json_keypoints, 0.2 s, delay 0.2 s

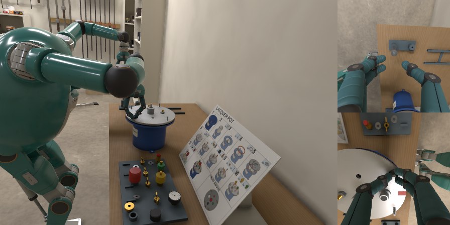R 407 -130 184, 1 0 -100, -100 -3 -1, 4, tips 0 -11 146, 12 10 147, -12 9 147. L 395 423 248, 1 0 -100, 100 -1 1, 34, tips 0 26 145, 12 -25 147, -12 -25 146. Base. Camera 296 -1024 561, 27 89 -37, 96 -26 9
{"right": {"points": [405.6, -129.5, 303.9, 418.7, -129.2, 184.1, 395.0, -129.9, 183.8], "thumb": [0.0, -11.1, 145.9], "index": [11.5, 9.7, 147.2], "middle": [-11.5, 9.5, 147.0]}, "left": {"points": [394.4, 423.2, 368.4, 422.4, 423.0, 248.6, 368.2, 423.8, 248.2], "thumb": [0.0, 26.1, 145.4], "index": [11.5, -25.2, 146.8], "middle": [-11.5, -25.1, 146.1]}, "base": [0.0, 0.0, 0.000]}

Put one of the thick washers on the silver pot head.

{"right": {"points": [404.8, -129.6, 299.9, 424.0, -129.1, 180.1, 387.8, -130.2, 179.7], "thumb": [0.0, -18.0, 145.7], "index": [11.5, 17.1, 146.8], "middle": [-11.5, 16.9, 146.7]}, "left": {"points": [394.3, 423.3, 368.4, 422.2, 423.0, 248.7, 368.2, 423.8, 248.2], "thumb": [0.0, 25.8, 145.5], "index": [11.5, -25.4, 146.1], "middle": [-11.5, -25.4, 146.2]}}
